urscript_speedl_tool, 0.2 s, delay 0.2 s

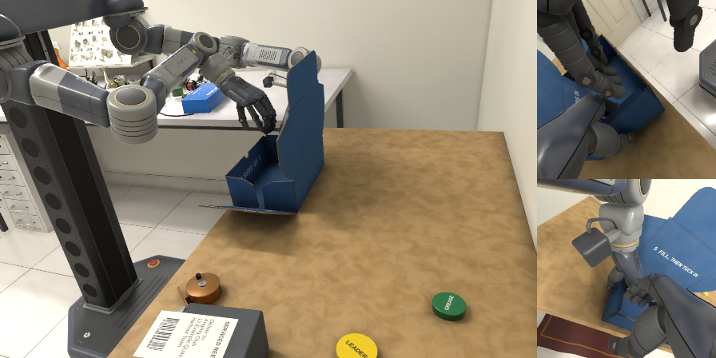R -73 377 1026, 7 100 3, 86 -4 -51, 63, tips 15 8 124, 21 86 126, 4 86 125, -12 87 122, -28 89 109. L 16 460 1004, 7 100 7, 44 -9 90, 4, tips 16 -48 123, 21 -68 125, 5 -67 123, -13 -65 121, -28 -68 109. Base. Camera 1246, -6 46 88, 99 12 0

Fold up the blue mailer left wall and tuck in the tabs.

speedl(in_tool([-0.003, -0.002, 0.043, 0.00, 0.00, 0.00]), a=5) # right
rq_move(89) # right
set_thumb([0.000, 0.000, 0.000]) # right
set_index([0.000, 0.000, 0.000]) # right
set_middle([0.000, 0.000, 0.000]) # right
set_ring([0.000, 0.000, 0.000]) # right
set_little([0.000, 0.000, 0.000]) # right
speedl(in_tool([-0.001, -0.001, -0.002, 0.00, 0.00, 0.00]), a=5) # left
rq_move(254) # left
set_thumb([0.000, 0.007, 0.005]) # left
set_index([0.000, -0.005, 0.003]) # left
set_middle([0.003, -0.003, 0.005]) # left
set_ring([0.000, -0.006, 0.001]) # left
set_little([0.000, 0.000, 0.000]) # left
set_base([0.000, 0.000, 0.00])
